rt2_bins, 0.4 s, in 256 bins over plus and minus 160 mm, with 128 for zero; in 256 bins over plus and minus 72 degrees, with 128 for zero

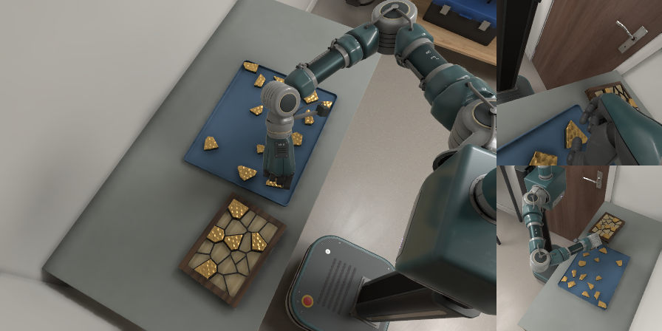R 382 -62 903, 1 0 -100, -50 87 0, 12, tips 17 27 106, 18 65 107, 7 43 73, -10 40 65, -22 39 59. Base. Camera 299 309 1759, 19 -38 -91, -89 -45 0

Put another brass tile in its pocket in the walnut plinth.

0 132 93 113 129 128 151 218 128 124 130 128 133 130 128 128 130 128 128 131 129 128 130 128 128 128
